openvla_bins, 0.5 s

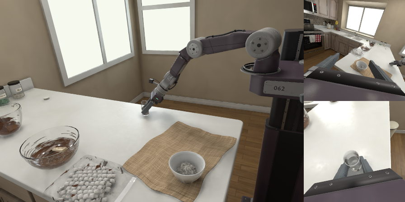R -47 56 1282, -61 72 35, 2 -42 91, 41. L 422 16 522, -94 28 17, 4 -42 91, 110. Camera 613, -8 -91 -42

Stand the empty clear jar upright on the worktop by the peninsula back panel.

129 128 128 128 128 128 172 128 128 128 128 128 128 255
